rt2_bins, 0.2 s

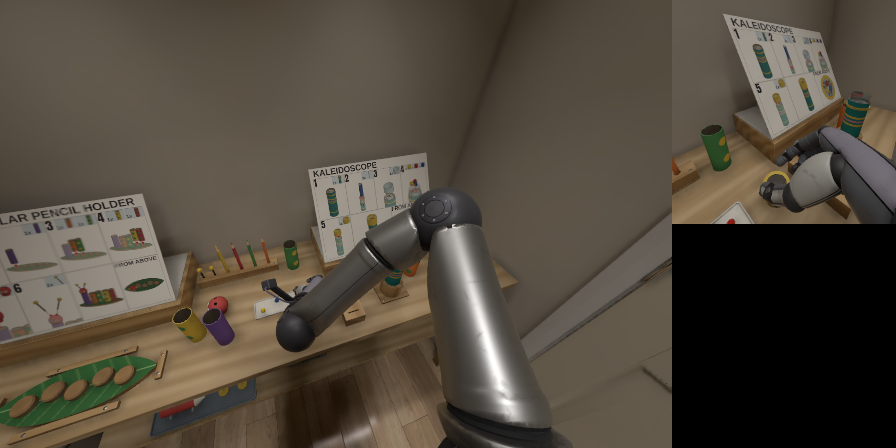R 492 -62 144, 69 27 -67, 37 -93 1, 14, tips 13 20 105, 13 57 106, 5 37 63, -9 34 55. Base. Head -19 39. Camera 132 -28 639, 73 -25 -64, -32 -95 0

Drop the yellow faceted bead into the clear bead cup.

0 133 153 102 126 133 152 222 128 129 128 128 128 128 128 128 128 128 128 128 128 128 128 128 128
